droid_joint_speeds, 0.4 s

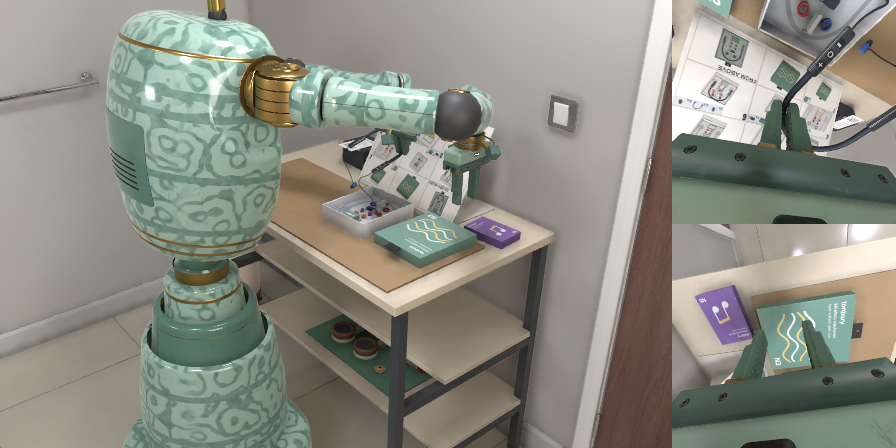R joints 96 56 -101 97 113 -91 -25, 509 -322 151, 0 -1 -100, -100 -6 0, 43. L joints 80 -14 -80 67 84 -132 139, 539 -82 185, 43 27 -86, -34 93 12, 7. Torso joints 273. Base. Camera -641 -1323 844, 55 70 -45, 79 -62 -1

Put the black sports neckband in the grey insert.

[-0.01, 0.00, 0.00, -0.01, 0.00, 0.01, 0.00, 0.61, -0.13, 0.14, -0.01, 0.19, -0.03, 0.11, 0.01, 0.95, 0.002, 0.000, 0.000, 0.000]
